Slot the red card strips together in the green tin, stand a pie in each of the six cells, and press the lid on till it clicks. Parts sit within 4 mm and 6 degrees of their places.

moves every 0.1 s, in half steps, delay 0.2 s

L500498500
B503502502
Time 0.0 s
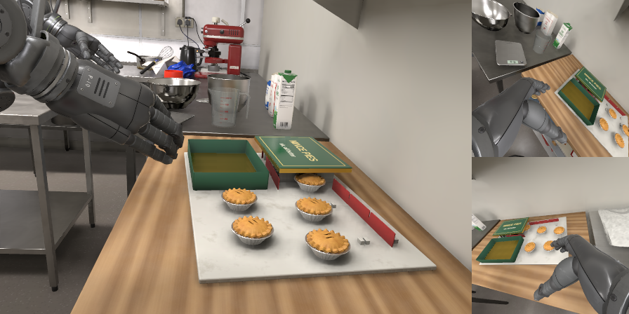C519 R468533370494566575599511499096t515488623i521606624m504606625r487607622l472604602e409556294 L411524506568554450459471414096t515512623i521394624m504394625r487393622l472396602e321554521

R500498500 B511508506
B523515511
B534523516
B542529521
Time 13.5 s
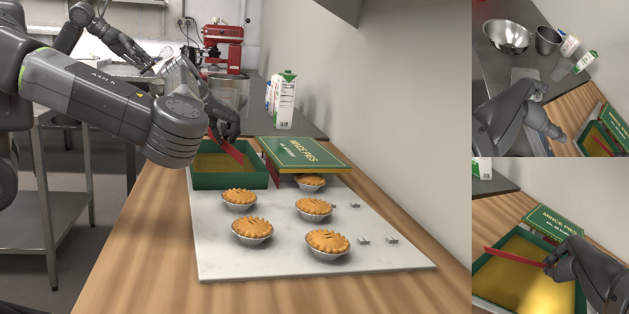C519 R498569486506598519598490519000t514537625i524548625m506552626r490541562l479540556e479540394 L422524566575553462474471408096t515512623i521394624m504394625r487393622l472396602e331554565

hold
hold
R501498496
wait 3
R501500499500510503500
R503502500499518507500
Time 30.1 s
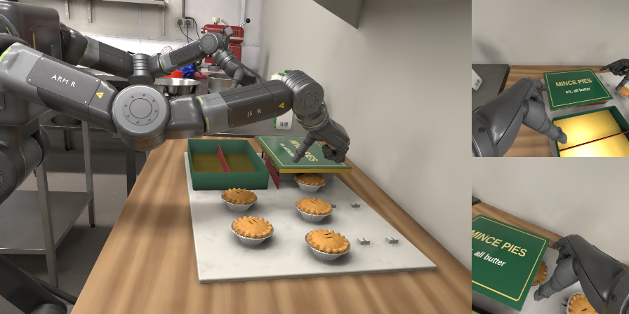C519 R556568454493591542599500517072t515488623i516605624m506544574r490541565l478539559e463537404 L515548527507579439404489475072t515512623i515395624m506456575r490460567l478461560e418537579

L531512507522508493500e524468489
L524506509518506495500e517472491
L516502509514504496500e512480492
L510500507510502498500e512486492
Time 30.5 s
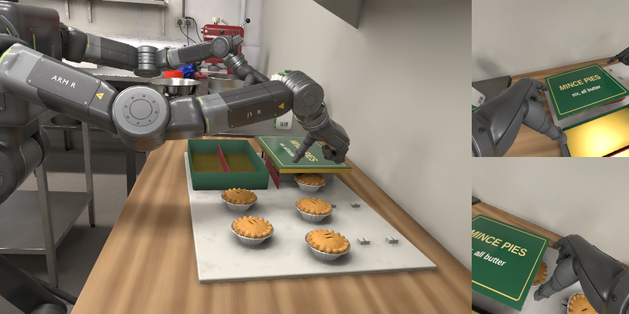C519 R556568454493591542599500517072t515488623i516605624m506544574r490541565l478539559e463538404 L523552528507588453402497481072t515512623i515395624m506456575r490460567l478461560e424529577

L506500503507502498500e507492495
hold
hold
hold
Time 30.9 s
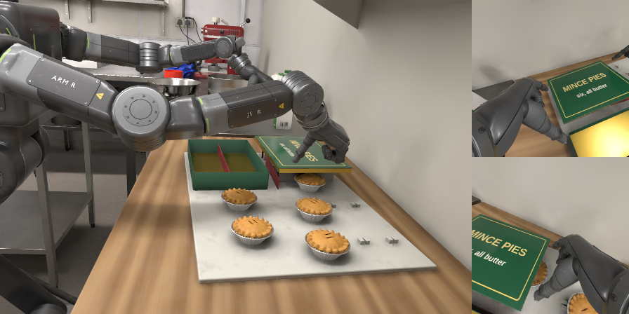C519 R556568454493591542599500517072t515488623i516605624m506544574r490541565l478539559e463538404 L525553530507591459401500483072t515512623i515395624m506456575r490460567l478461560e426525576

hold
hold
L496496499
hold
L496496499
L497496497
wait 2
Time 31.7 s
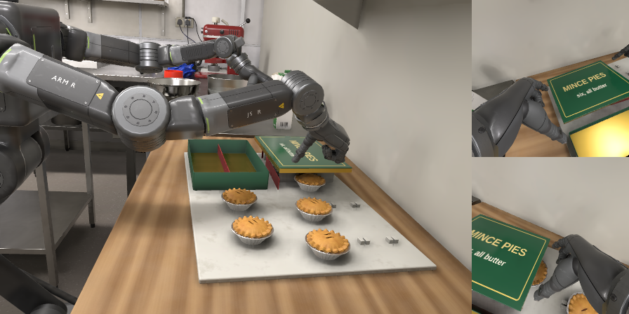C519 R556568454493591542599500517072t515488623i516605624m506544574r490541565l478539559e463538404 L525553530507591459402500483072t515512623i515395624m506456575r490460567l478461560e425525576

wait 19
L513512504
L527530509
L543548512
L552554514
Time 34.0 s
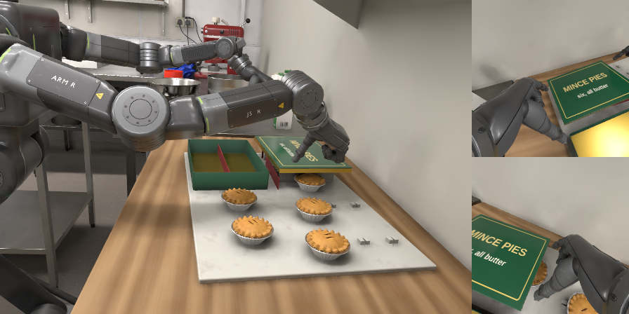C519 R556568454493591542599500517072t515488623i516605624m506544574r490541565l478539559e463538404 L527555530507591459401500483072t515512623i515395624m506456575r490460567l478461560e426525575

L554556514
R499500499 L550554513499498499500
R497516500 L534548510
R499534501 L520542505
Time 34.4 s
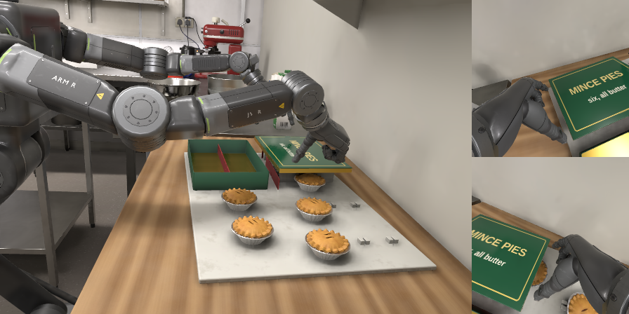C519 R556568454493591542599500517072t515488623i516605624m506544574r490541565l478539559e463538404 L538566533507591458401499483072t515512623i515395624m506456575r490460567l478461560e432529567

R497544503 L507536501
R497538503 L501530499
R495522506 L498518493
R493504510 L501504487
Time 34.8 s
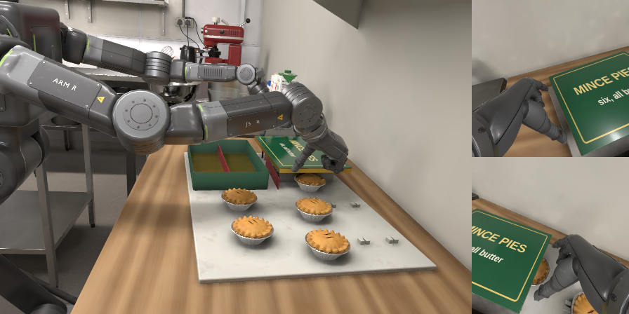C519 R556575455492591542598500517072t515488623i516605624m506544574r490541565l478539559e462540405 L542575534507590458402500482072t515512623i515395624m506456575r490460567l478461560e436532560

R495498512 L499496486
R495498512 L499496486
R495496512 L499496486
R495496512 L501496487
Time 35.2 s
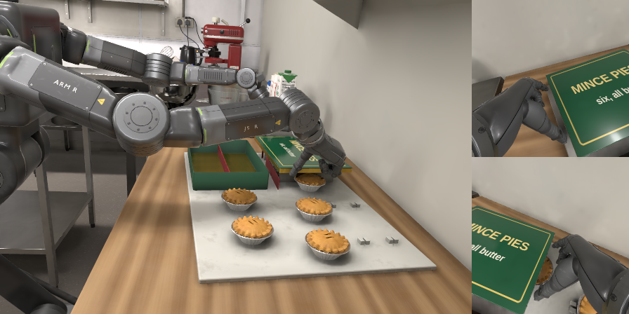C519 R556577457493591542599500517072t515488623i516605624m506544574r490541565l478539559e462541406 L543577532507590458402500482072t515512623i515395624m506456575r490460567l478461560e436533558

Rt501500500 L500496492
R495498506
Rt503500500 Lt503500500i502500500
hold
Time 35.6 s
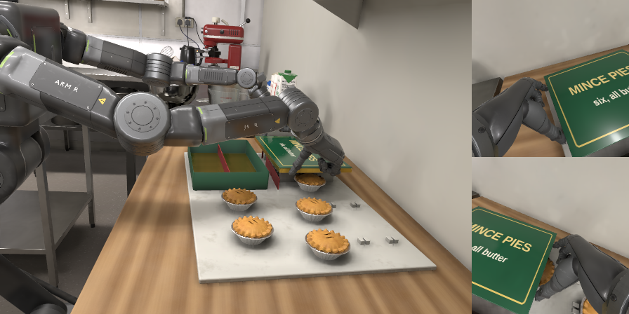C519 R556577458493591542599500517072t513488623i514606624m506544574r490541565l478539559e462541407 L543577531507590458402500482072t513513623i514395624m506456575r490460567l478461560e437533557

Rt504500500 Lt504499500
Ri502500500 Lt504499501
Lt505499501i502500500
Rt504501500
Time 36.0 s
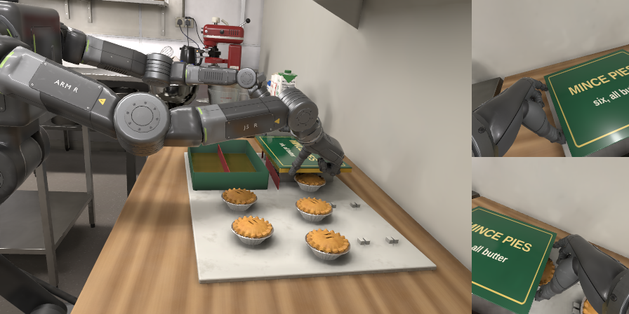C519 R556577458493591542599500517073t513487622i514606624m506544574r490541565l478539559e462541407 L543577531507591458402500482072t513513622i514394623m506456575r490460567l478461560e437533557

R496492502t505501501i502501500 L497492492
R496476502t505502501 L497476492t505498501i502500500
R494458503i502502500 L497458492t506498501i503502501
R487452499t505502500 L491452489i502504502e498476511
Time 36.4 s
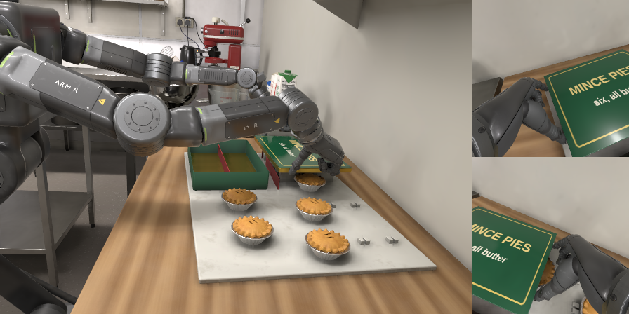C519 R556577458493591541599500517072t514487622i515605624m506544574r490541565l478539559e462541407 L543577531507591458402499482072t513513623i515395623m506456575r490460567l478461560e437533558

R477458490i502501500 L479458478i502505502
R459474474t506502500 L460472461t506499501i502506502
R444488457e474540430 L444488446i502507502
R434496451t507503501 L435498438t506498501i502507502
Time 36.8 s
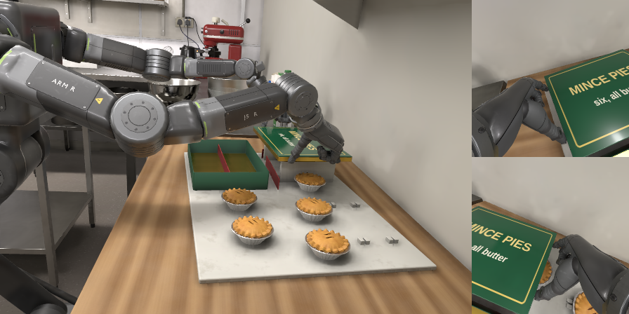C519 R553569456493591541599500517072t514488622i515606623m506544574r490541565l478539559e461540404 L540568529508591458402500482071t514513623i515396624m506456575r490460566l478461560e436529561

R432498449 L433498437i502507502
R431498451t509502501i502499501 L433498437
R431498451 L433498437i502506502
R431498451 L433498437
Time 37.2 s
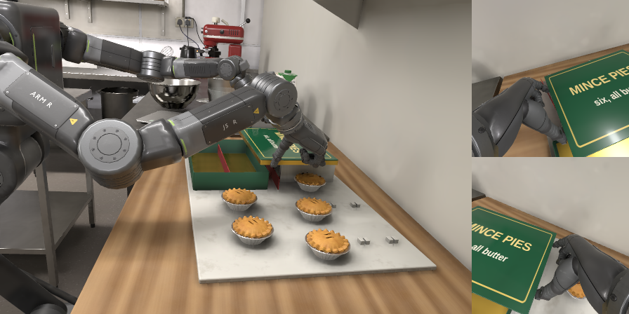C519 R540569445493591541599500517071t514489623i515607623m506544574r490541565l478539559e455549388 L528568518508591459402500481070t515513623i515400625m506456575r490460566l478461560e430532569

R431498451 L432500435t506497501i502505501
R432498449t507503500 L432498435e492506506
R433498452i502499500 L432498435i502503501
R433498452 L433498437i502503501
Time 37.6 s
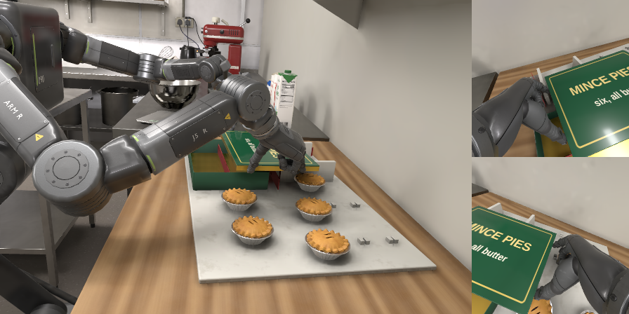C519 R527569434493591541599500517071t515489623i516606624m506544574r490541565l478539559e445555374 L515568507508591459402500481069t515513623i515402626m506456575r490460566l478461560e425534573

R433498452t506502500i501498501 L432500438t506497501
R433498452t504502500 L432498438
R431498451t505502501i501497501 L430498437i502503501
R432498449t506502501 L433498437e511510485
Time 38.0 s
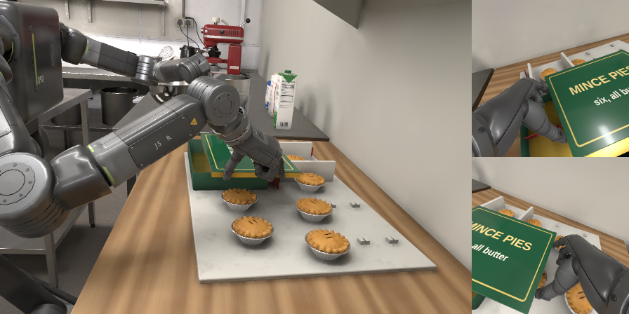C519 R514569423493591541599500517070t514490622i515607623m506544574r490541565l478539559e434556361 L501568496508591459402500481068t515512623i515402626m506456575r490460566l478461560e424536573

R432498449e433476437 L433498440e513508482
R433498452 L433498440i502502500
R433498452 L432498441
R431498451 L432500441i502501500
